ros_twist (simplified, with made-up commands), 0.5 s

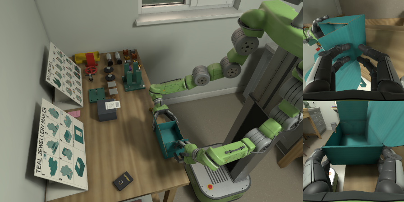R 509 -88 896, 0 96 -29, 100 0 0, 125, tips 18 -71 146, 18 70 147, -18 69 148, -18 -70 148. L 510 115 954, 25 -65 -72, 22 76 -61, 18, tips 18 18 146, 18 -16 145, -18 -16 145, -18 17 145. Base. Camera 822 594 1893, -21 -66 -72, -96 26 4

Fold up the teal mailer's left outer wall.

right_twist: {linear: {x: 0.000, y: 0.000, z: 0.000}, angular: {x: 0.00, y: 0.00, z: 0.00}}
right_gripper: {position: 0.111}
right_thumb: {thumb_x: 0.000, thumb_y: 0.001, thumb_z: 0.000}
right_index: {index_x: 0.000, index_y: -0.003, index_z: 0.000}
right_middle: {middle_x: 0.000, middle_y: -0.001, middle_z: 0.000}
right_ring: {ring_x: 0.000, ring_y: 0.004, ring_z: 0.000}
left_twist: {linear: {x: -0.016, y: -0.033, z: 0.000}, angular: {x: 0.56, y: -0.32, z: 0.25}}
left_gripper: {position: 0.033}
left_thumb: {thumb_x: 0.000, thumb_y: 0.000, thumb_z: 0.000}
left_index: {index_x: 0.000, index_y: -0.011, index_z: 0.002}
left_middle: {middle_x: 0.000, middle_y: 0.000, middle_z: 0.000}
left_ring: {ring_x: 0.000, ring_y: 0.000, ring_z: 0.000}
cmd_vel: {linear: {x: 0.000, y: 0.000}, angular: {z: 0.000}}
